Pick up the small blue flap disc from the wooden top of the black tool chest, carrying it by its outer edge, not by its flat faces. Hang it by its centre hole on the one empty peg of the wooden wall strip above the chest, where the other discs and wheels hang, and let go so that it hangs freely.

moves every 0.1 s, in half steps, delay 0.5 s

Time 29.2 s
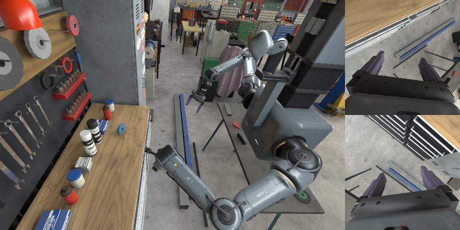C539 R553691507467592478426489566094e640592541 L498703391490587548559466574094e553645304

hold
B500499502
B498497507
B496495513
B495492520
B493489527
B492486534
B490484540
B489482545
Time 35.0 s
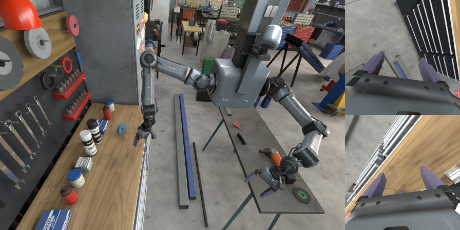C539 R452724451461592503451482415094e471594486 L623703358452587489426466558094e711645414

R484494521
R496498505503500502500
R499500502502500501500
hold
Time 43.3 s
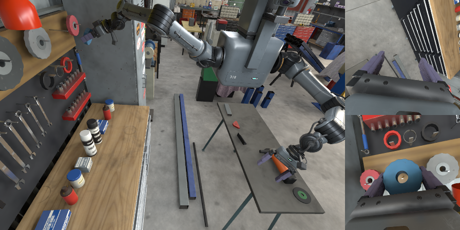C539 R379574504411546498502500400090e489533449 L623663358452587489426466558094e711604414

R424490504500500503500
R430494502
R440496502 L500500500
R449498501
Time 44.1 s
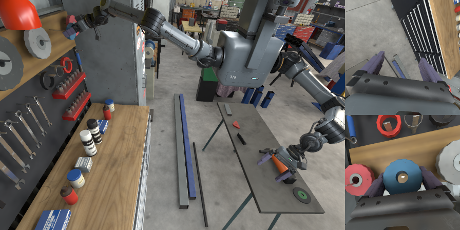C539 R353570507411545498502500400090e478540468 L623663358452587489426466558094e711604414

R484506498e496506522
R488504499e499500517
hold
hold
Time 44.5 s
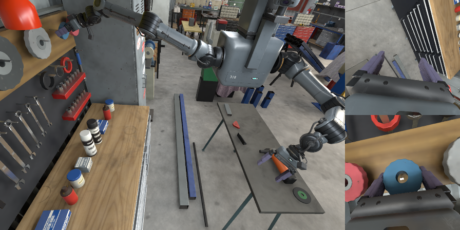C539 R344570507411545498502500400090e474545477 L623663358452587489426466558094e711604414

hold
R500500500500500500510
hold
hold
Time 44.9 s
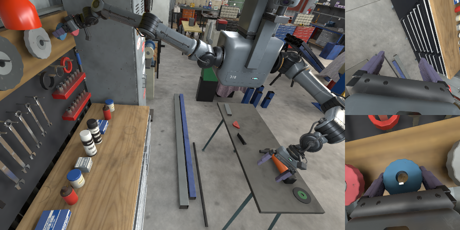C539 R342571506411545498502500400090e474546481 L623663358452587489426466558094e711604414

hold
R509496502
R526488502
R547480501
R566478500
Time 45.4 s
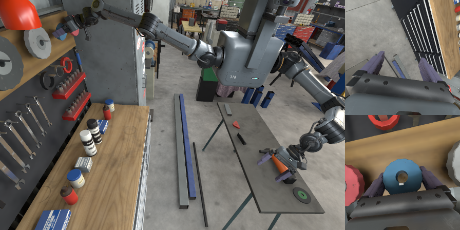C539 R342571506411545498502500400094e474546481 L623663358452587489426466558094e711604414

R576480500500500503500
R583482500499500504500
R586486500499500504500
R578490500501500506500
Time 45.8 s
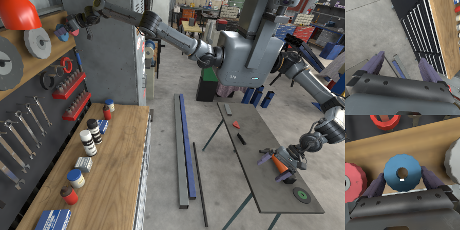C539 R347569507411545498502500400094e476541474 L623663358452587489426466558094e711604414

R570494501
R560496501500500503500e518500461
R542494502500500503500e507510468
R519498502e503506487
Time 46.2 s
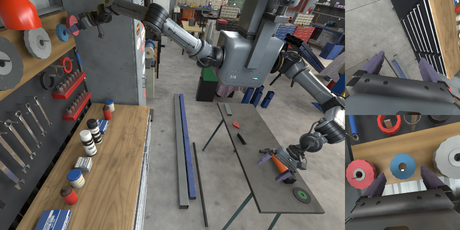C539 R365565507409542498502500400094e485532459 L623663358452587489426466558094e711604414

Re500502500
hold
hold
hold
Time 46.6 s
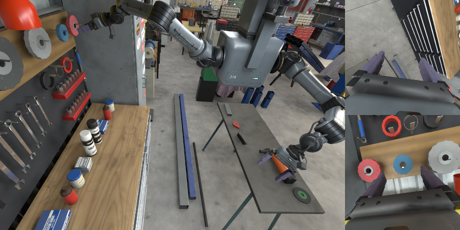C539 R378563507408539498502501400094e489531450 L623663358452587489426466558094e711604414

hold
hold
hold
hold
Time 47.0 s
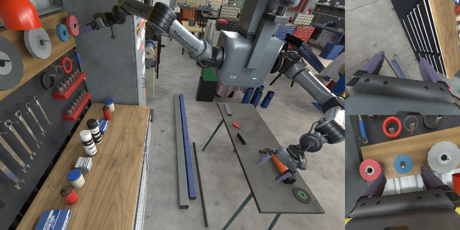C539 R379563507408539498502500400094e489532450 L623663358452587489426466558094e711604414

hold
hold
hold
hold
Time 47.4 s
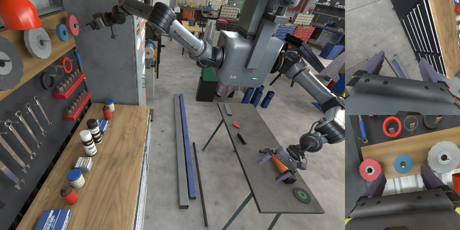C539 R379563507408539498502500400094e489532450 L623663358452587489426466558094e711604414

hold
hold
hold
hold
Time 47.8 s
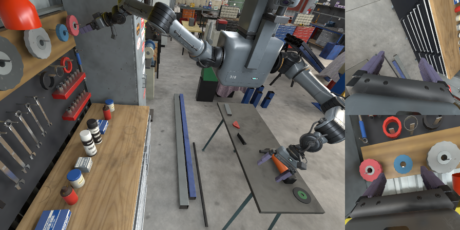C539 R379563507408539498502500400094e489532450 L623663358452587489426466558094e711604414

done
